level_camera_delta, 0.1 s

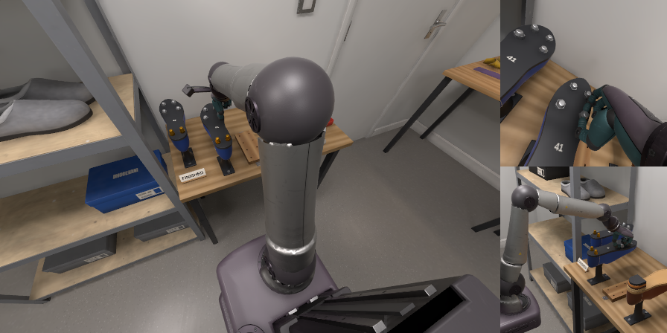R -118 458 600, 0 100 -1, -26 1 97, 4, tips 18 33 106, 18 61 108, 6 44 64, -10 41 57, -21 40 52. Base. Camera 626, 0 79 61, 100 0 0

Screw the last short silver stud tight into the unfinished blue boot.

R500501498501553500496t500507497i502489495m500500499r499501499l500500500 B500500500
